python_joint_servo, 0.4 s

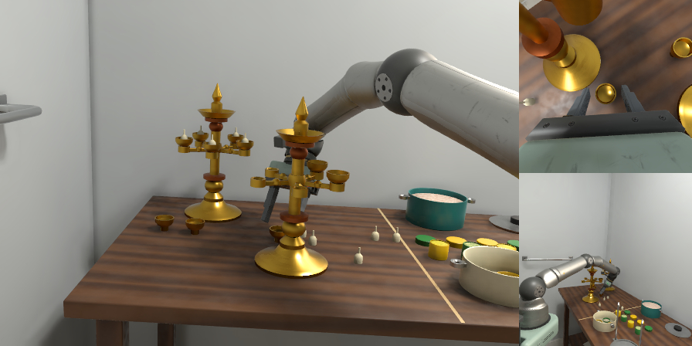R joints 17 69 -12 46 35 87 44, 675 -149 49, -12 49 -87, 97 24 0, 58. Torso joints 480. Base. Camera -4 566 376, 71 -67 -23, -68 -73 5
arm.servo_j([0.289, 1.197, -0.215, 0.810, 0.612, 1.515, 0.774])
arm.gripper.move(0.058)
torso.move(0.480)
base.move(0.000, 0.000, 0.000)

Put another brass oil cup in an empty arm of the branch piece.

arm.servo_j([0.290, 1.219, -0.212, 0.810, 0.613, 1.492, 0.765])
